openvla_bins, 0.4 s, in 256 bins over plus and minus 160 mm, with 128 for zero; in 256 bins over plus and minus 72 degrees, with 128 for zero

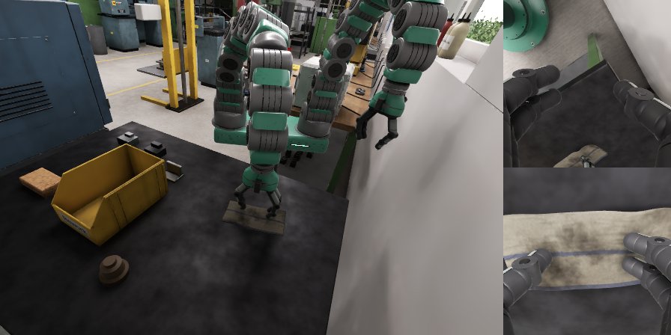R 14 119 654, -9 80 59, 97 21 -14, 61, tips 0 -40 145, 12 39 146, -12 39 147. L 371 -88 703, -10 80 59, 46 57 -69, 46, tips 0 32 146, 12 -31 147, -12 -31 147. Camera 512, 10 -80 -59

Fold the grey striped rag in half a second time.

127 134 133 128 128 128 125 128 128 128 128 128 128 128 128 128 128 128 128 128 128 128 94 128 128 128 128 128 128 128 128 128
